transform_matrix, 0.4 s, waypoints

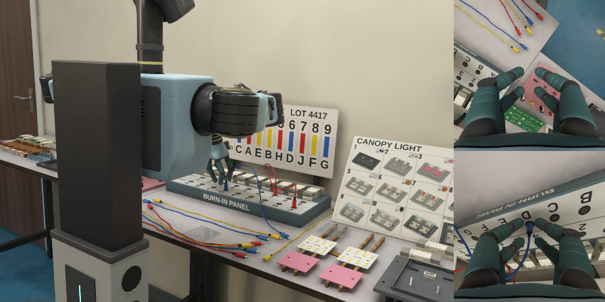R 489 94 93, 20 -12 -97, 34 94 -4, 15, tips 19 -16 131, 19 16 131, -19 16 131, -19 -16 131. L 363 350 234, -17 -12 -98, -57 82 0, 16, tips 19 16 131, 19 -16 131, -19 -16 131, -19 16 131. Base. Camera -658 -723 504, 80 56 -22, 58 -82 3
right matrix: -0.918 0.340 0.204 0.489 0.321 0.940 -0.118 0.094 -0.231 -0.043 -0.972 0.093; gripper: 0.015; thumb: 0.019 -0.016 0.131; index: 0.019 0.016 0.131; middle: -0.019 0.016 0.131; ring: -0.019 -0.016 0.131
left matrix: -0.803 -0.571 -0.170 0.363 -0.559 0.821 -0.117 0.350 0.207 0.001 -0.978 0.234; gripper: 0.016; thumb: 0.019 0.016 0.131; index: 0.019 -0.016 0.131; middle: -0.019 -0.016 0.131; ring: -0.019 0.016 0.131
base: 0.000 0.000 0.000

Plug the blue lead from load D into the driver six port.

right matrix: -0.930 0.315 0.188 0.483 0.298 0.948 -0.114 0.074 -0.214 -0.050 -0.976 0.179; index: 0.019 0.016 0.132
left matrix: -0.829 -0.535 -0.165 0.366 -0.525 0.845 -0.106 0.341 0.196 -0.001 -0.981 0.229; thumb: 0.019 0.016 0.132; middle: -0.019 -0.017 0.131; ring: -0.019 0.017 0.131
